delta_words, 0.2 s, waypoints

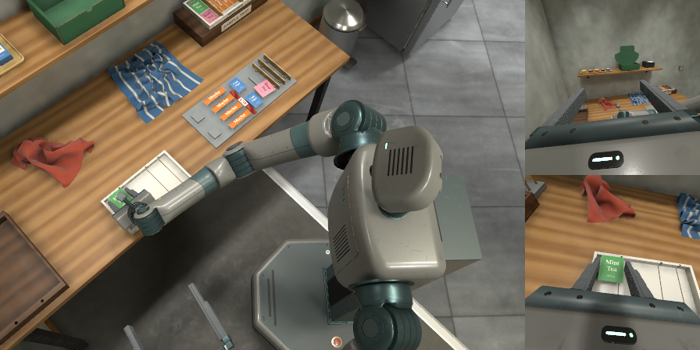R -366 1447 539, -52 69 51, 70 0 72, 58. L -122 908 112, -55 7 83, 83 -12 55, 128. Base. Camera 1496, 7 91 40, 100 -8 0

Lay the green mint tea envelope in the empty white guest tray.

R down 23 away 4 tipleft 1 close 2 L right 0 tipaway 0 B500500500
